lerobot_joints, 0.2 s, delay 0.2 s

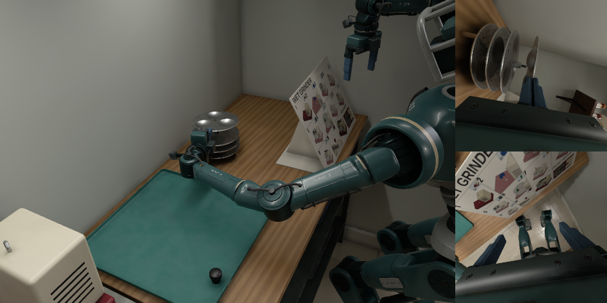R joints 136 17 -96 91 -46 97 -105, 352 -16 326, 0 0 -100, 0 -100 0, 110. L joints 51 57 -42 54 -26 61 0, 624 397 144, 64 -77 -3, 2 -2 100, 2. Torso joints 253. Base. Camera -335 999 809, 68 -48 -55, -60 -80 -5
{"right_j1.pos": 136.3, "right_j2.pos": 16.7, "right_j3.pos": -96.2, "right_j4.pos": 91.3, "right_j5.pos": -45.5, "right_j6.pos": 96.6, "right_j7.pos": -105.2, "right_grip.pos": 100, "left_j1.pos": 50.6, "left_j2.pos": 56.7, "left_j3.pos": -41.6, "left_j4.pos": 54.5, "left_j5.pos": -26.0, "left_j6.pos": 60.9, "left_j7.pos": -0.3, "left_grip.pos": 2, "t1.pos": 253.0, "forward.pos": 0.0, "left.pos": 0.0, "turn_left.pos": 0.0}

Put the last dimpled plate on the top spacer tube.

{"right_j1.pos": 136.3, "right_j2.pos": 16.7, "right_j3.pos": -96.2, "right_j4.pos": 91.3, "right_j5.pos": -45.5, "right_j6.pos": 96.6, "right_j7.pos": -105.2, "right_grip.pos": 100, "left_j1.pos": 50.0, "left_j2.pos": 55.5, "left_j3.pos": -41.4, "left_j4.pos": 52.1, "left_j5.pos": -25.8, "left_j6.pos": 62.6, "left_j7.pos": -2.2, "left_grip.pos": 0, "t1.pos": 253.0, "forward.pos": 0.0, "left.pos": 0.0, "turn_left.pos": 0.0}
